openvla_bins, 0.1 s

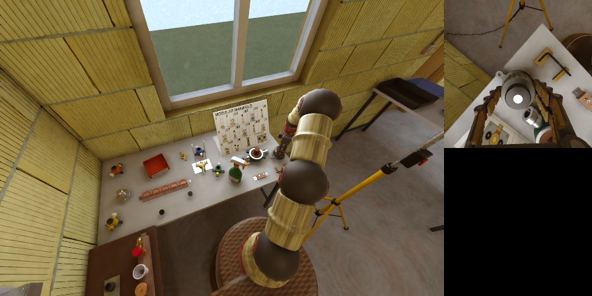R 392 19 1106, 1 61 79, -40 73 -55, 74. Base. Camera 946, 0 -61 -79

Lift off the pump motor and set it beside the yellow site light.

128 130 131 128 128 128 125 128 128 128
